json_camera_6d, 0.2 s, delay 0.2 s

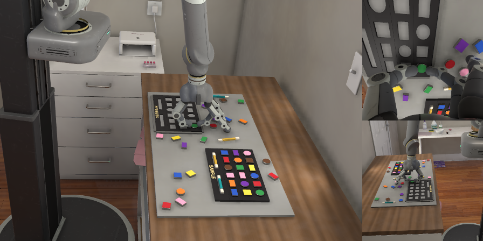R 49 18 1682, -2 85 52, 100 -3 9, 17, tips 0 -23 158, 30 108 169, 0 17 161, -30 113 167. Base. Camera 899, 8 -85 -52
{"arm": {"position": [0.049, 0.018, 1.682], "rotation": [-0.094, -0.523, 0.847, 0.995, -0.031, 0.091], "gripper": 0.017, "thumb": [0.000, -0.023, 0.158], "index": [0.030, 0.108, 0.169], "middle": [0.000, 0.017, 0.161], "ring": [-0.030, 0.113, 0.167]}, "base": [0.000, 0.000, 0.000]}

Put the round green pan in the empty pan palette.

{"arm": {"position": [0.049, 0.018, 1.682], "rotation": [-0.094, -0.523, 0.847, 0.995, -0.031, 0.091], "gripper": 0.019, "thumb": [0.000, -0.025, 0.158], "index": [0.030, 0.108, 0.169], "middle": [0.000, 0.019, 0.161], "ring": [-0.030, 0.113, 0.166]}, "base": [0.000, 0.000, 0.000]}
